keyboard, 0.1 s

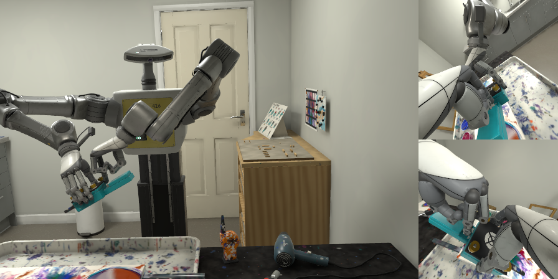R -376 348 1061, 50 86 -1, -2 0 -100, 86, tips 10 1 134, 25 104 137, 7 102 136, -11 103 132. L -333 313 1070, -9 100 0, 100 9 -1, 0, tips 23 -48 86, 19 -52 135, 7 -47 80, -11 -43 71. Base. Camera 1437, -1 18 98, 100 4 0

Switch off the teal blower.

R> x15 L> a2 r9
